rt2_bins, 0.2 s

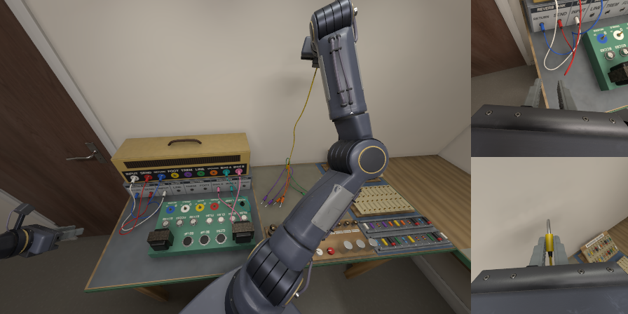R 338 -692 649, 37 -80 -48, -91 -42 0, 13. L 588 220 205, 35 -49 -80, -81 -59 0, 28. Base. Head -40 41. Camera 37 -54 760, 58 -48 -66, -64 -77 0

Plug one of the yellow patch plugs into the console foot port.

0 128 129 132 127 127 129 255 128 128 128 128 128 128 191 128 128 128 128 128
